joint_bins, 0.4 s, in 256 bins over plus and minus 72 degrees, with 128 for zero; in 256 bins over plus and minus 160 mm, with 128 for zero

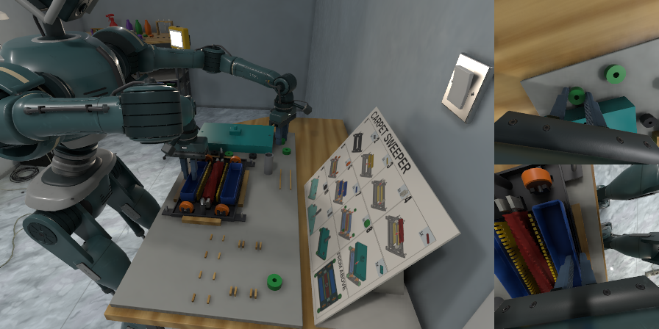R joints 98 10 -111 117 -90 69 15, 300 9 44, -1 -1 -100, -100 0 1, 14. L joints 79 41 -88 70 -96 82 -1, 563 290 26, 0 0 -100, -50 -87 0, 29. Torso joints 397. Base. Camera 553 -661 543, -10 83 -55, 99 12 0

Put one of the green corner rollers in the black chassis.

130 129 130 129 131 129 128 32 130 129 129 129 129 130 129 0 128 128 128 128
